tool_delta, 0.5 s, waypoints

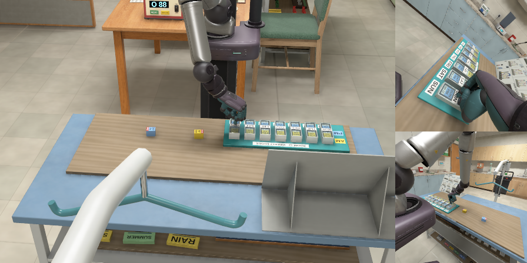R 134 966 1531, 0 100 0, 99 0 -11, 0, tips 21 44 80, 17 50 125, 6 44 75, -10 40 66, -22 38 60. Base. Camera 1037, 0 55 83, 100 0 0

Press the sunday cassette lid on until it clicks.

R502500472t500500500i500499500m500500501r500500500l500500500 B500500500
